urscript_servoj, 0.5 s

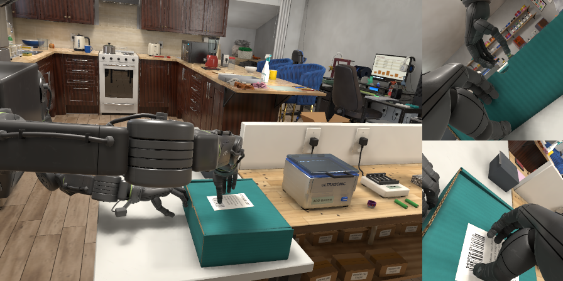R joints 94 22 -108 81 103 -36 -19, 579 16 892, 10 -1 -100, 33 94 2, 38, tips 13 14 105, 18 64 105, 3 65 105, -11 65 102, -23 66 92. L joints 6 23 -50 122 -48 -62 64, 472 55 833, 67 -1 -74, -74 2 -67, 34, tips 13 -16 105, 18 -62 105, 3 -63 105, -11 -63 102, -23 -64 92. Torso joints 670. Base. Camera 310 -720 1302, 28 91 -31, 96 -27 9
servoj([1.6441, 0.3866, -1.8844, 1.4177, 1.8008, -0.6307, -0.3341]) # right
rq_move(133) # right
set_thumb([0.013, 0.014, 0.105]) # right
set_index([0.018, 0.064, 0.105]) # right
set_middle([0.003, 0.065, 0.105]) # right
set_ring([-0.011, 0.065, 0.102]) # right
set_little([-0.023, 0.066, 0.092]) # right
servoj([0.1013, 0.3968, -0.8780, 2.1286, -0.8365, -1.0804, 1.1179]) # left
rq_move(147) # left
set_thumb([0.013, -0.016, 0.105]) # left
set_index([0.018, -0.062, 0.105]) # left
set_middle([0.003, -0.063, 0.105]) # left
set_ring([-0.011, -0.063, 0.102]) # left
set_little([-0.023, -0.064, 0.092]) # left
set_torso([0.670])
set_base([0.000, 0.000, 0.0000])

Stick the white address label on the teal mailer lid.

servoj([1.5311, 0.2234, -1.7659, 0.9626, 1.9746, -0.7889, -0.6911]) # right
set_ring([-0.011, 0.064, 0.102]) # right
servoj([0.0974, 0.3974, -0.8793, 2.1210, -0.8448, -1.0741, 1.1276]) # left
set_middle([0.003, -0.064, 0.105]) # left
set_little([-0.023, -0.065, 0.092]) # left
set_torso([0.673])
set_base([0.000, 0.000, 0.0001])
